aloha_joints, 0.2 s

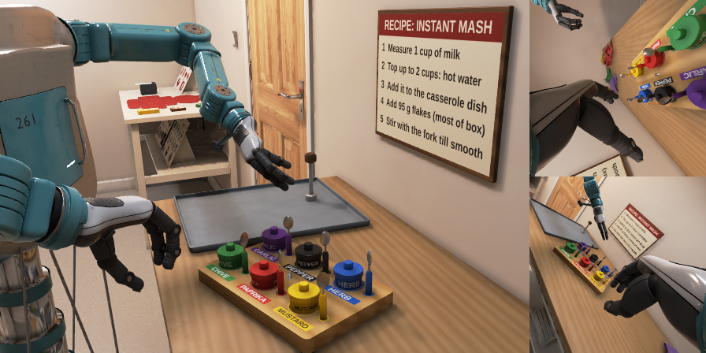R joints 64 75 -73 97 133 -41 -67, 476 -301 233, 18 30 -94, 47 81 34, 28, tips 15 26 125, 24 68 125, 6 69 125. L joints 90 51 -112 112 7 -29 18, 555 165 212, 78 15 -60, -18 98 1, 96, tips 15 13 123, 24 -106 124, 6 -106 125. Torso joints 383. Base. Camera 762 -817 530, -24 92 -31, 97 23 -5
[1.572, 0.882, -1.963, 1.951, 0.130, -0.511, 0.312, 1.00, 0.015, 0.013, 0.123, 0.024, -0.106, 0.124, 0.006, -0.106, 0.125, 1.116, 1.307, -1.268, 1.686, 2.320, -0.722, -1.173, 0.29, 0.015, 0.026, 0.125, 0.024, 0.068, 0.125, 0.006, 0.069, 0.125, 0.383, 0.000, 0.000, 0.000]

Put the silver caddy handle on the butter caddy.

[1.581, 0.883, -1.955, 1.914, 0.164, -0.530, 0.324, 1.00, 0.015, 0.012, 0.123, 0.023, -0.106, 0.124, 0.006, -0.106, 0.125, 1.116, 1.306, -1.268, 1.685, 2.319, -0.723, -1.173, 0.29, 0.015, 0.025, 0.125, 0.024, 0.068, 0.125, 0.006, 0.069, 0.125, 0.383, 0.000, 0.000, 0.000]
